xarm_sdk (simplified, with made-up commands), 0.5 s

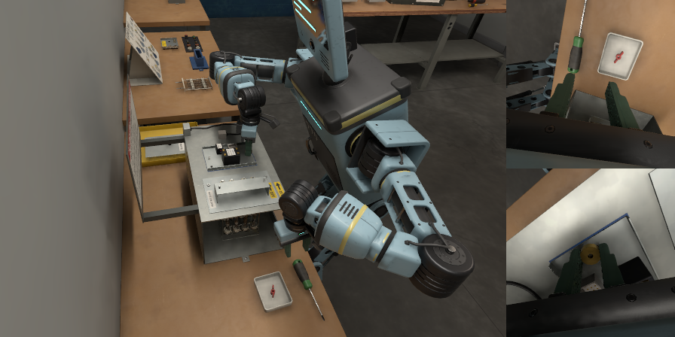R 339 -65 983, -1 0 -100, 35 94 0, 23. L 312 350 955, -14 0 -99, 99 6 -14, 42. Base. Camera 618 822 1715, -24 -71 -66, -96 27 6
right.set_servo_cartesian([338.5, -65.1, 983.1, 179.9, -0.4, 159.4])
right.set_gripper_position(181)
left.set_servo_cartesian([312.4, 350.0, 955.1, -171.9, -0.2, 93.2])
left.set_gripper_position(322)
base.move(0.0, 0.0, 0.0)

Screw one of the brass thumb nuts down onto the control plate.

right.set_servo_cartesian([338.6, -65.1, 983.1, 180.6, -0.1, 90.8])
right.set_gripper_position(0)
left.set_servo_cartesian([312.5, 349.9, 955.2, -171.9, -0.3, 93.2])
base.move(0.1, 0.0, 0.0)
